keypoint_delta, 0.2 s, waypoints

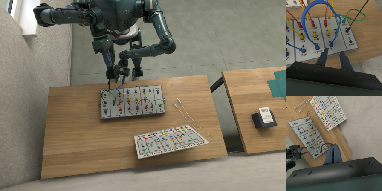R -134 695 410, 21 78 -59, -17 -56 -81, 3. L -129 1115 502, -21 75 -62, -95 0 32, 38. Base. Camera 1243, 4 94 34, 100 -4 0

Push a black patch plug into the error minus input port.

R545522511502502504500496496 L547486523502501500502501500
